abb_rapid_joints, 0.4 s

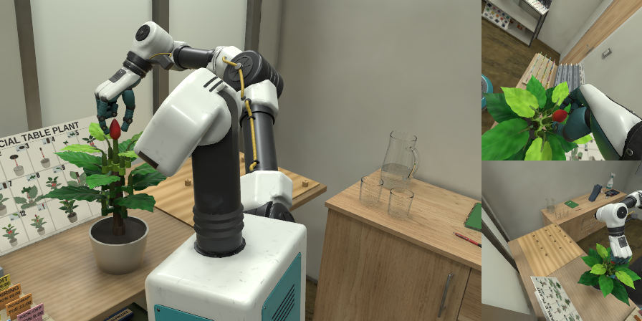R joints -23 134 60 -2 80 92, 510 -408 381, 1 0 -100, 48 88 1, 16, tips 16 26 124, 15 70 125, 7 45 69, -10 41 62, -22 40 56. Torso joints 273. Base. Camera -237 531 823, 37 -84 -40, -90 -43 6
MoveAbsJ [-22.5,134.1,60.2,-2.2,79.9,92.0], vmax, fine, tool0;
g_MoveTo 16.1;
Set_thumb [15.6,26.2,124.1];
Set_index [15.1,69.9,125.1];
Set_middle [6.6,44.6,69.3];
Set_ring [-10.1,40.8,62.1];
Set_little [-21.7,40.3,56.2];
Set_torso [272.7];
Set_base [0.0,0.0,0.0];

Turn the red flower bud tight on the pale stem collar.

MoveAbsJ [-22.6,134.1,60.2,-2.2,79.9,92.0], vmax, fine, tool0;
g_MoveTo 3.4;
Set_thumb [-0.5,35.0,124.2];
Set_index [30.9,60.5,125.2];
Set_middle [6.5,44.6,68.5];
Set_little [-21.4,40.3,56.3];
Set_base [0.0,-0.1,0.0];
